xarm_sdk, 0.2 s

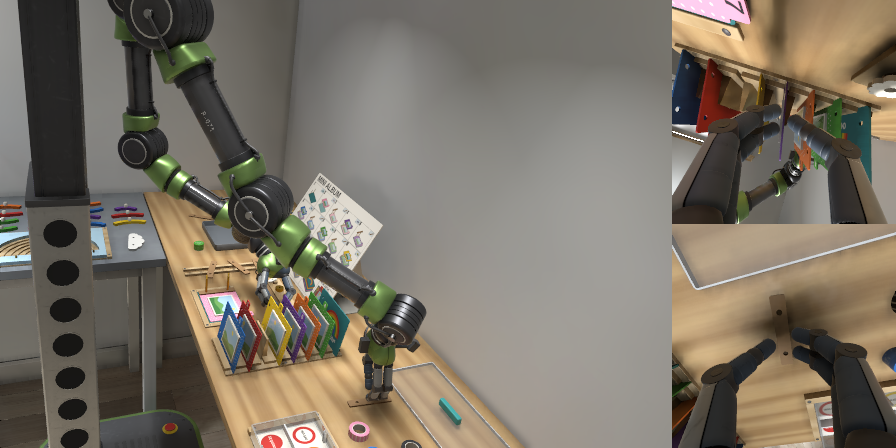R 474 -477 838, 0 0 -100, -14 -99 0, 18, tips 0 -18 146, 12 17 147, -12 17 147. L 367 -145 862, -14 -84 -53, 97 -2 -23, 7, tips 0 13 146, 12 -11 146, -12 -11 146. Base. Camera -90 -1306 1629, 42 82 -39, 91 -40 12
right.set_servo_cartesian([473.9, -477.4, 837.7, 179.9, 0.1, -7.8])
right.set_gripper_position(118)
right.move_thumb(0.0, -17.8, 145.9)
right.move_index(11.5, 16.8, 146.5)
right.move_middle(-11.5, 16.8, 146.5)
left.set_servo_cartesian([367.0, -145.3, 862.2, -156.8, 54.8, 108.1])
left.set_gripper_position(47)
left.move_thumb(0.0, 12.8, 145.6)
left.move_index(11.5, -11.3, 146.4)
left.move_middle(-11.5, -11.4, 146.3)
base.move(0.0, 0.0, 0.0)

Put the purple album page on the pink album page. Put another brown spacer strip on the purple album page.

right.set_servo_cartesian([475.2, -476.2, 822.9, 179.9, 0.2, -5.8])
right.set_gripper_position(117)
right.move_thumb(0.0, -17.9, 145.8)
right.move_index(11.5, 16.9, 146.5)
right.move_middle(-11.5, 16.9, 146.5)
left.set_servo_cartesian([366.3, -163.1, 856.6, -157.1, 54.8, 107.8])
left.set_gripper_position(48)
left.move_thumb(0.0, 12.7, 145.6)
left.move_index(11.5, -11.6, 146.5)
left.move_middle(-11.5, -11.5, 146.2)
